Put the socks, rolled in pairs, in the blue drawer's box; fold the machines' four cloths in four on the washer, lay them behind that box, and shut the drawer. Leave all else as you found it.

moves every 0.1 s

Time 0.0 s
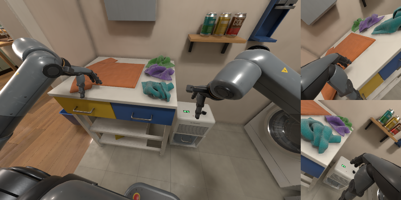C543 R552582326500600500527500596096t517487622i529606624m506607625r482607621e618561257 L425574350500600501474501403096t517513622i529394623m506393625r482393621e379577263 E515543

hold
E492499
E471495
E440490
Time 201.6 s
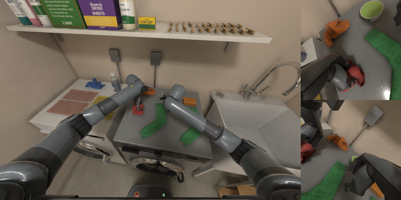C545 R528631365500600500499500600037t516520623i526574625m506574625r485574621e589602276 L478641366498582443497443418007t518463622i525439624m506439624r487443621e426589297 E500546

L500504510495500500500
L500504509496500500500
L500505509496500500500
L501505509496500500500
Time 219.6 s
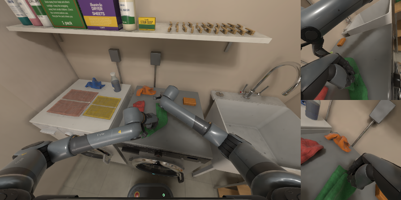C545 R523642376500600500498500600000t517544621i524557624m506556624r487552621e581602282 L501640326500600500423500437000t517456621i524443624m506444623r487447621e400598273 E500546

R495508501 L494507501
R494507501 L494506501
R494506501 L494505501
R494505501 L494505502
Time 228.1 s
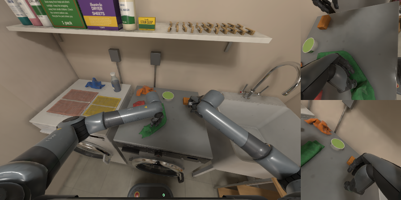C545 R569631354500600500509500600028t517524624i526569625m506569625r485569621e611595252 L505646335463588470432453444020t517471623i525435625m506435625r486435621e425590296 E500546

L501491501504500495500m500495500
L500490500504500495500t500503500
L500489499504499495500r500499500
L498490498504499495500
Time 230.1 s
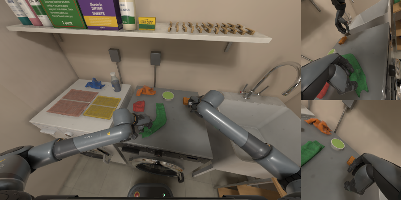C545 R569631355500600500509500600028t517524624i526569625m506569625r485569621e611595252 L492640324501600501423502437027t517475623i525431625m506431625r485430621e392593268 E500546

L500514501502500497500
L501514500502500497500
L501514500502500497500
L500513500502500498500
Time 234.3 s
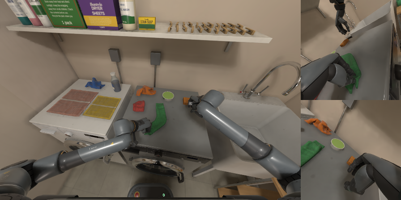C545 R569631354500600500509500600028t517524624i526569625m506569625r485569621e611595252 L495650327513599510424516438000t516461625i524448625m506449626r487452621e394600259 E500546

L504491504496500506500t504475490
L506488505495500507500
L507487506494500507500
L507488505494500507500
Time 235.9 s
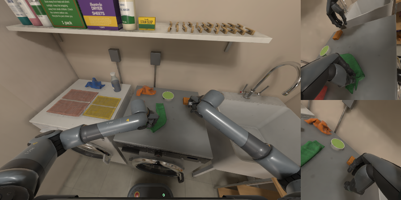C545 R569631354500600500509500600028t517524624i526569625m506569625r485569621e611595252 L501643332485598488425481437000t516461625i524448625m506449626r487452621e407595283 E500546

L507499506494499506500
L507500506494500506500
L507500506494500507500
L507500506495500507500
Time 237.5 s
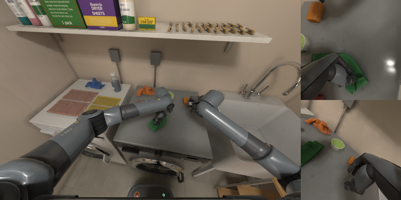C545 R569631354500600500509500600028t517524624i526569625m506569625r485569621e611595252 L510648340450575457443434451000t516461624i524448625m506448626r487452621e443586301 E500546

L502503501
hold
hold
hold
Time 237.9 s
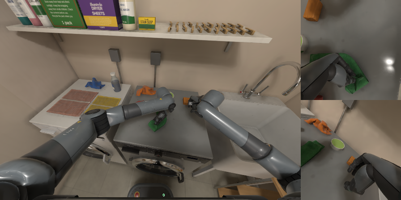C545 R569631354500600500509500600028t517524624i526569625m506569625r485569621e611595252 L510648340449574456444433452000t516461624i524448625m506448626r487452621e446586301 E500546

hold
hold
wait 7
L500499500t504477491i499514494m500507496
L500499501t503487495i500504499m500501498r500495500
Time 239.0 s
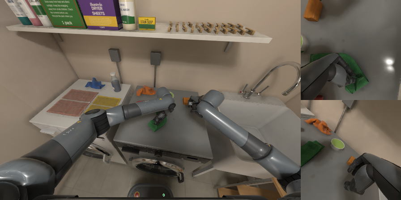C545 R569631354500600500509500600028t517524624i526569625m506569625r485569621e611595252 L510648340449574457444433452000t516461624i524449625m506448626r487452621e446586301 E500546

L501499501t502501498i501494500m500493499r499487501
L501499501t501508499i501495498m500489499r499489500
L501498500t501509500i501490499
L501498500t501509500i501490499r500495499
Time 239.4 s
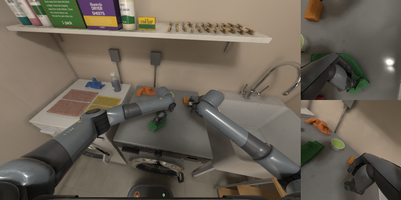C545 R569631354500600500509500600028t517524624i526569625m506569625r485569621e611595252 L511648340449574457444433452011t517467623i525441624m506438625r486441621e446585301 E500546

L502499501t500503500i501494501
L502499502501500499500
L503499502502500498500
L503499503503500497500
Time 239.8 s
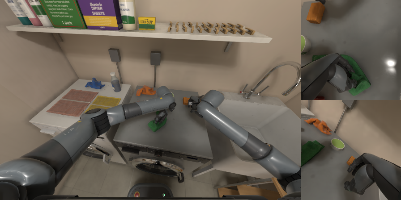C545 R569631354500600500509500600028t517524624i526569625m506569625r485569621e611595252 L512647341450576458442435451015t517469623i525437625m506437625r486437621e446585302 E500546

L504499503503500496500m500501500
L504499504504500495500
L504499504504500495500e493499501
L505499504504500495500
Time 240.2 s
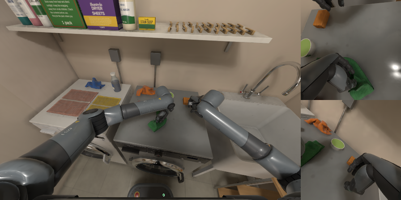C545 R569631354500600500509500600028t517524624i526569625m506569625r485569621e611595252 L514647343456581463438442447015t517469623i525437625m506438625r486437621e444586301 E500546

L505498504504500495500
L504497504504500495500t500503500i500497500m500496500r500497500
L503495503505499494500t500508500i501492500m500491500r499492500
L503492502505500494500
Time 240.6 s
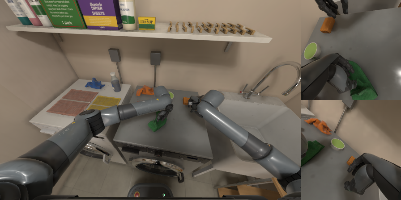C545 R569631354500600500509500600028t517524624i526569625m506569625r485569621e611595252 L516645345463587468434451443024t517474623i525433625m506432625r486433621e440586301 E500546

L502491502506500494500
L502490501506500493500
L502490501505500493500
L502490502505500494500
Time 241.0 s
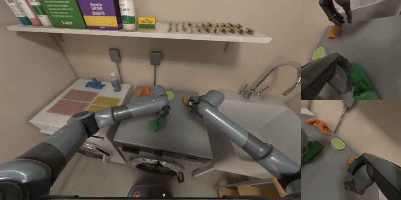C545 R569631354500600500509500600028t517524624i526569625m506569625r485569621e611595252 L518641346472593476429463440031t517477623i526429625m506429625r485429621e435587300 E500546

L500493501
L500498500501500499500
hold
hold
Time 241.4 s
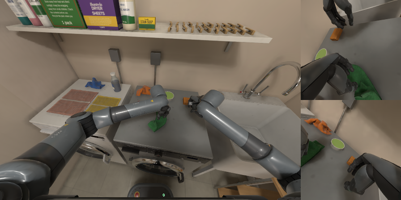C545 R569631354500600500509500600028t517524624i526569625m506569625r485569621e611595252 L518640346474594478428466439031t517477623i526429625m506429625r485429621e433588299 E500546

L497497497502500497500t500503500i500497500m500497500r500497500
L495494495504500495500t500506500i501494500m500494500r499494500
L493493494505500494500
L493494494505500493500
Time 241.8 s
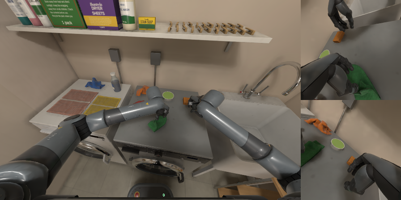C545 R569631355500600500509500600028t517524624i526569625m506569625r485569621e611595252 L516638344481597484426475437041t517482623i526424625m506424625r485424621e427589297 E500546

L494494494505500494500
L494494494505500494500r500499500
L493495493505500494500
L491496492505500495500
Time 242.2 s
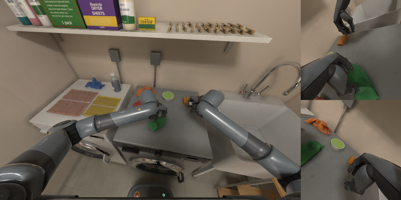C545 R569631354500600500509500600028t517524624i526569625m506569625r485569621e611595252 L513636342490599492424487436043t517483623i526423625m506423625r485423621e419592292 E500546

L489498490504500495500
L487501488503500496500
L485503486503500496500
L484504485503500496500
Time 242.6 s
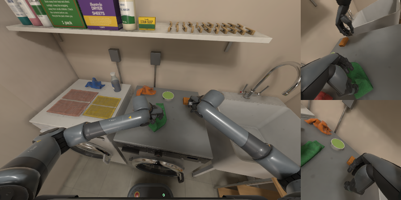C545 R569631354500600500509500600028t517524624i526569625m506569625r485569621e611595252 L507636337497600497424496435043t517483623i526423625m506423625r485423621e410594285 E500546

L484505484503500497500
L484505484502500497500
L485505486502500497500
L487506488503500496500
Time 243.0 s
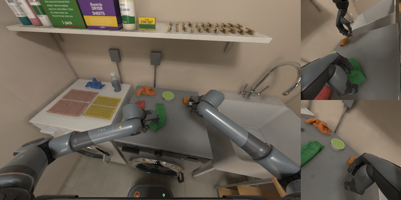C545 R569631354500600500509500600028t517524624i526569625m506569625r485569621e611595252 L501638330502600502424503435043t517483623i526423625m506423625r485423621e401596276 E500546

L491507492504500496500
L494508495504500495500
L497510497504500495500e493503485
L498510499504500495500
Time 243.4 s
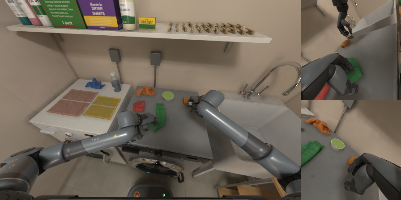C545 R569631355500600500509500600028t517524624i526569625m506569625r485569621e611595252 L499642328509599508424512436043t517483623i526423625m506423625r485423621e396598268 E500546

L500510500504500495500
L501510500504500495500
L502508500504500496500
L503507502503500497500
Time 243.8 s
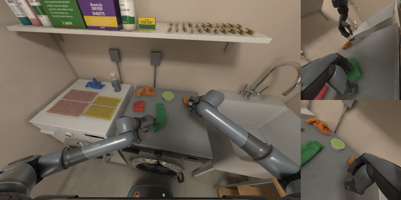C545 R569631354500600500509500600028t517524624i526569625m506569625r485569621e611595252 L499646329516598514425521437043t517483623i526423625m506423625r485423621e396601262 E500546

L504506503502500497500
L504505504502500498500
L504505504502500498500
L505505504
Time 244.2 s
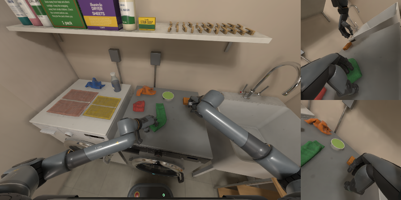C545 R569631354500600500509500600028t517524624i526569625m506569625r485569621e611595252 L501648331519597516426525438043t517483623i526423625m506423625r485423621e397603261 E500546

L505505504499500501500
L505505504498500502500
L505505504497500503500
L504504504497500504500
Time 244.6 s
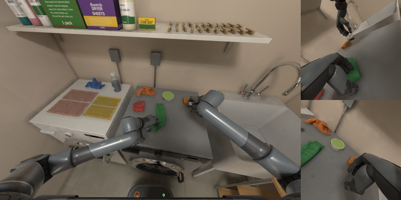C545 R569631354500600500509500600028t517524624i526569625m506569625r485569621e611595252 L503651332516598513425520437043t517483623i526423625m506423625r485423621e400604264 E500546

L503503503497500505500
L502503502496500505500
L501503501496500504500
L501503501497500503500
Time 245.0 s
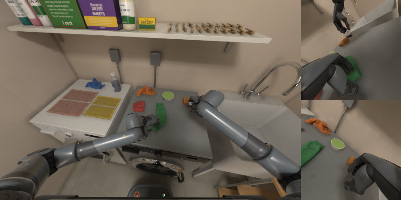C545 R569631355500600500509500600028t517524624i526569625m506569625r485569621e611595252 L504651333509599508424512436043t516483623i526424625m506423624r485423621e403603270 E500546

L501503500498500502500t500501501
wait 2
Lt501501500
Lt501499500i500502500m500501500r500502500
L500503500t501495499r501506500
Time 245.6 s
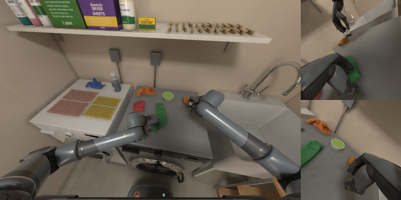C545 R569631355500600500509500600028t517524624i526569625m506569625r485569621e611595252 L504651333508599507424511436042t516483624i526424625m506424624r485424621e403602271 E500546

L501503501501500499500t501491499i500504500m500502500
L502503502t501486498i500507499m500503500
L501502501501499499500m500503500r500503500
L501502501t501489498i499508499m500504500r500504500
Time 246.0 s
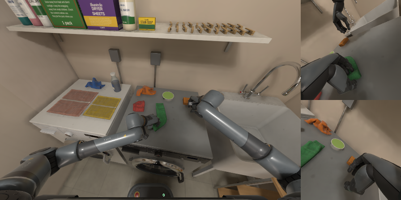C545 R569631355500600500509500600028t517524624i526569625m506569625r485569621e611595252 L505652334510599508425513436024t517470622i526430624m506428624r485429621e404603270 E500546

L501502501501500499500t501491498i499507499m500505500r500504500
L501502501501500498500t500492498i499507499r500504500
L501502501501500498500t500494499i500506499m500504500r500504500
L500502501501500499500t500495499i500506499m500504500r500504500
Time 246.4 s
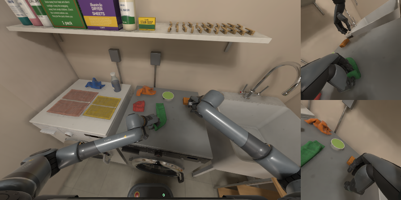C545 R569631355500600500509500600028t517524624i526569625m506569625r485569621e611595252 L506652335512599510425516436010t518462620i525436623m506433623r486434621e404604269 E500546

L500502501501500499500r500504500
L501502501502500498500t500496499i500505499m500504500r500504500
L501502501502500497500
L501502501502500497500t500496499i500504499r500502500
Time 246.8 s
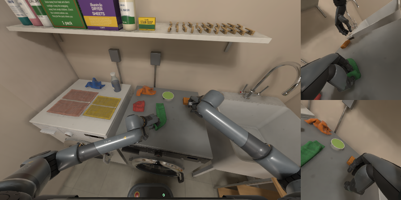C545 R569631355500600500509500600028t517524624i526569625m506569625r485569621e611595252 L507652335516598513425520437006t518460620i525439623m506437623r486439621e404605268 E500546

L500502501502500497500t501495499i500504500m500502500r500502500
L501501501503500497500m500502500
L501502501504500496500t501494499i500505499m500502500r500502500
L501502501504500495500i500506498m500503499r500502500
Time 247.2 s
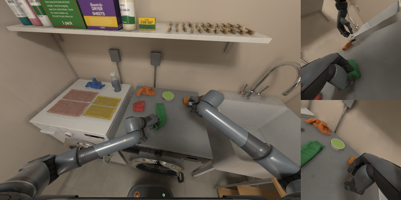C545 R569631355500600500509500600028t517524624i526569625m506569625r485569621e611595252 L507652336521596518426527438004t518460621i525440624m506438624r486441621e404607265 E500546

L501502501504500495500t500493498r500502500
L500502501505500494500i499506498m500503499r500502500
L500502500506499493500
L500501500
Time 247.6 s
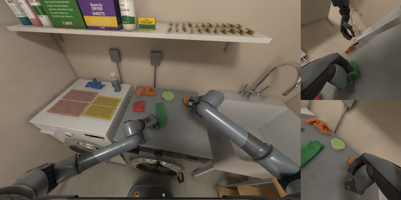C545 R569631355500600500509500600028t517524624i526569625m506569625r485569621e611595252 L508652336529593525430538440003t517459621i525440624m506439623r487443621e404610259 E500546

hold
Li499507498
hold
hold
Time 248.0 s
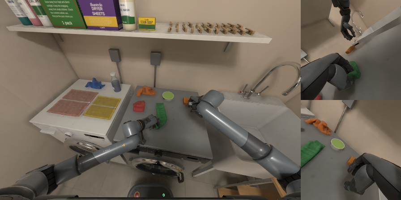C545 R569631354500600500509500600028t517524624i526569625m506569625r485569621e611595252 L508652336529592525430538440003t517459621i525440624m506439623r487443621e405610257 E500546

L501497501498500503500m500503499
L502493502495501506500t501493497
L503491503494501507500r500501500
L503490503493500507500
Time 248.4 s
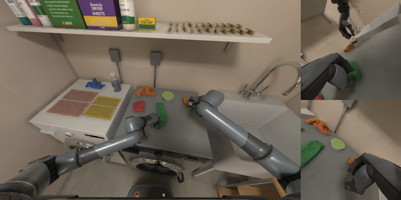C545 R569631354500600500509500600028t517524624i526569625m506569625r485569621e611595252 L508650337522596519427530438003t517460621i525440624m506439623r487443621e404607264 E500546

L505490504492498508500
L506490505492497509500
L507490506492497510500e513488529
L507491506491497510500
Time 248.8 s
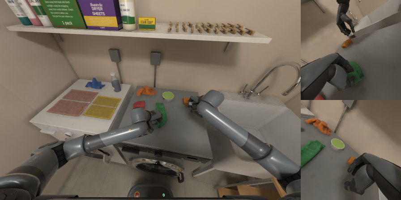C545 R569631355500600500509500600028t517524624i526569625m506569625r485569621e611595252 L510645339507600507427510432003t517460621i525441624m506440623r487444621e408603276 E500546

L506491507491497510500
L505492506492497509500
L504494503495498505500
hold
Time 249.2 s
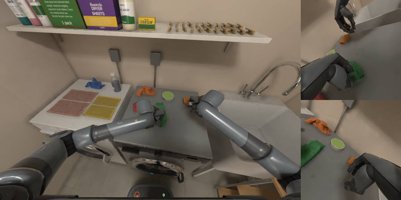C545 R569631354500600500509500600028t517524624i526569625m506569625r485569621e611595252 L512643340497600497429495430003t517460621i525441624m506440623r487444621e415599285 E500546

hold
hold
hold
hold
hold
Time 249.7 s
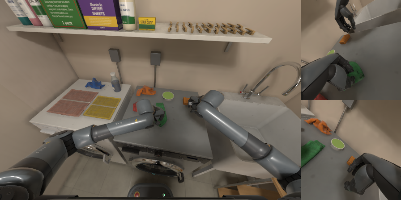C545 R569631354500600500509500600028t517524624i526569625m506569625r485569621e611595252 L512642340497600497429495430003t517460621i525441624m506440623r487444621e415599285 E500546

L502500503496498504500
L505500506492497508500
L507500507490497509500
L507501507490497509500
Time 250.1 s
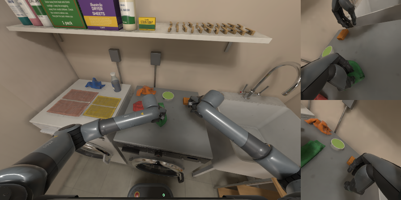C545 R569631354500600500509500600028t517524624i526569625m506569625r485569621e611595252 L514643342486598484434479428003t517460621i525441624m506440623r487444621e422596290 E500546

L506500507491496509500
L505500507491496509500
L505501506491496508500
L505503506491496507500
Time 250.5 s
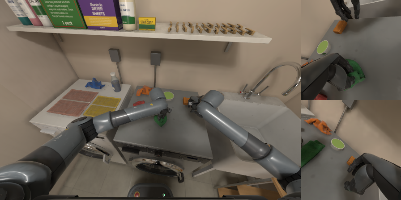C545 R569631354500600500509500600028t517524624i526569625m506569625r485569621e611595252 L516643344476592470442461429003t517460621i525441624m506440623r487444621e433592297 E500546

L505504507491496507500
L505504507491496507500
L505504506491496507500
L504504506492496506500
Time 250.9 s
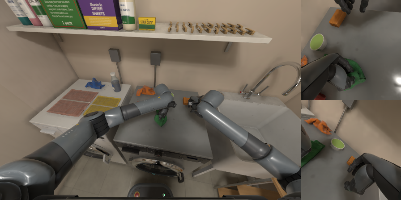C545 R569631354500600500509500600028t517524624i526569625m506569625r485569621e611595252 L518645347469584455451445432003t517460621i525441624m506440623r487444621e445588300 E500546

L504504507493496505500
L504504508494496505500
L504504508495496504500
L503503507495496503500
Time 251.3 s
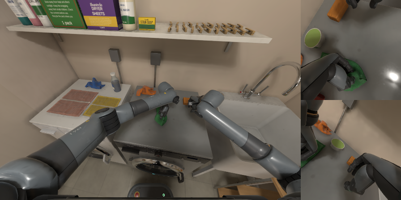C545 R569631354500600500509500600028t517524624i526569625m506569625r485569621e611595252 L519647350466577445459436435003t517460621i525441624m506440623r487444621e456584301 E500546

L502503506496496503500
L502503504497497502500
L500502501498498501500
L498501498499499501500
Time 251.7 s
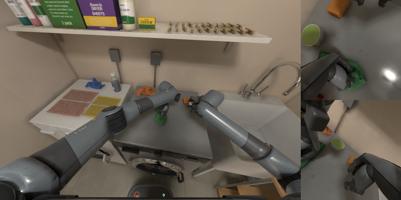C545 R569631354500600500509500600028t517524624i526569625m506569625r485569621e611595252 L520647351467573440464432436003t517460621i525441624m506440623r487444621e464581301 E500546

L496501495499500501500
L495501494500501500500
L495500494500502500500
L495500493
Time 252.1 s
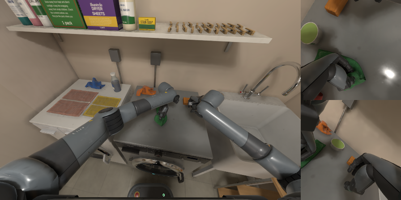C545 R569631354500600500509500600028t517524624i526569625m506569625r485569621e611595252 L518648349465573441463431437003t517460621i525441624m506440623r487444621e460583301 E500546

L496501493500501500500
L496501494500501500500
L497500496500501500500
hold
